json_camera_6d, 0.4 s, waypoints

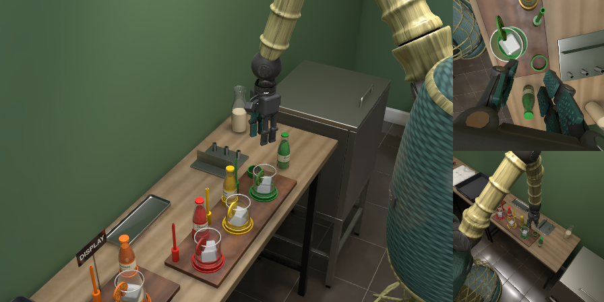R 111 -52 1674, -1 82 57, -53 -48 70, 44. Base. Camera 1946, 0 -82 -57
{"arm": {"position": [0.111, -0.052, 1.674], "rotation": [-0.847, 0.295, -0.443, -0.532, -0.483, 0.696], "gripper": 0.044}, "base": [0.000, 0.000, 0.000]}

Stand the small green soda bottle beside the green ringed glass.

{"arm": {"position": [0.188, -0.090, 1.756], "rotation": [-0.984, 0.098, -0.146, -0.175, -0.565, 0.806], "gripper": 0.044}, "base": [0.000, 0.000, 0.000]}
